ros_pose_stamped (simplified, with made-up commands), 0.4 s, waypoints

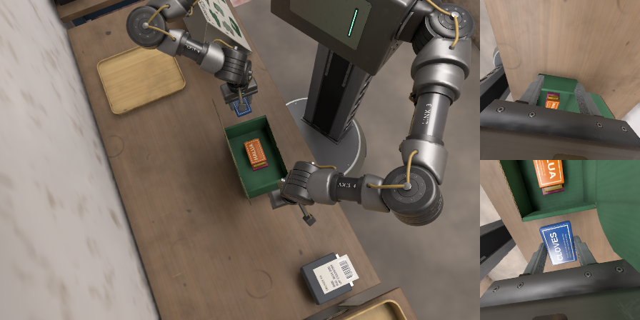R 316 -152 133, 0 -1 -100, 88 -48 0, 51. L 494 171 161, 0 -16 -99, 85 -52 9, 61. Base. Camera 760 319 1325, -23 -27 -94, -65 76 -6
right_pose: {position: {x: 0.3163, y: -0.1524, z: 0.1327}, orientation: {x: 0.860, y: 0.511, z: -0.002, w: 0.003}}
right_gripper: {position: 0.0510}
left_pose: {position: {x: 0.4937, y: 0.1708, z: 0.1611}, orientation: {x: 0.871, y: 0.484, z: -0.039, w: 0.072}}
left_gripper: {position: 0.0608}
base: {forward: 0.0000, left: 0.0000, turn_left: 0.000}

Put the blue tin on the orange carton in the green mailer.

right_pose: {position: {x: 0.3923, y: -0.0324, z: 0.1115}, orientation: {x: 0.874, y: 0.486, z: 0.001, w: -0.001}}
right_gripper: {position: 0.0451}
left_pose: {position: {x: 0.4937, y: 0.1706, z: 0.1612}, orientation: {x: 0.871, y: 0.485, z: -0.039, w: 0.072}}
base: {forward: 0.0001, left: 0.0000, turn_left: 0.000}
